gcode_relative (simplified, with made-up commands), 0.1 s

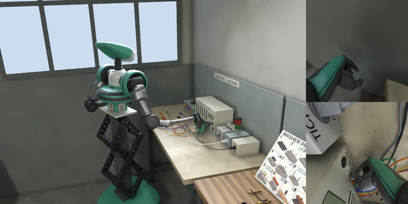R 502 -444 54, 91 39 -10, -14 8 -99, 1, tips 8 38 123, 16 63 126, 6 45 63, -10 43 56, -22 42 51. L 281 364 100, 57 15 -81, 27 -96 2, 13, tips 15 -27 125, 15 -66 125, 6 -43 74, -10 -40 66, -22 -39 60. Base. Camera -903 -1725 850, 55 78 -30, 81 -59 -5

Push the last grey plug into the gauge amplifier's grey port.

T1 G91 G1 X-0.6 Y0.5 Z-0.7 A-0.5 B-0.3 C0.0 S0.0
